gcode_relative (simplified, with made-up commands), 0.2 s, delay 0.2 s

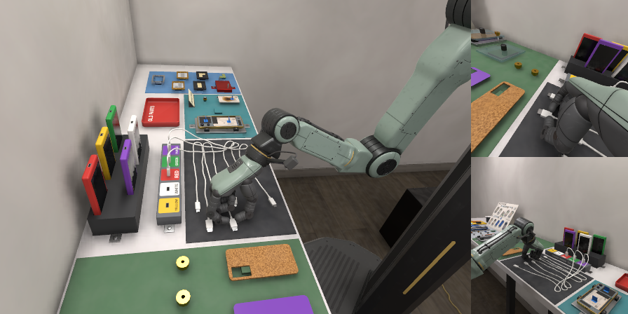R 338 472 -3, -28 20 -94, 65 76 -3, 2, tips 23 41 128, 24 71 130, 8 53 82, -14 48 73. Base. Camera 108 832 532, 44 -66 -61, -79 -61 9

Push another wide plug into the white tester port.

G91 G1 X0.7 Y-0.3 Z5.1 A0.0 B0.0 C0.0 S0.0
M100 (middle) 0.0 0.1 -1.5
M100 (ring) 0.0 0.8 -2.8
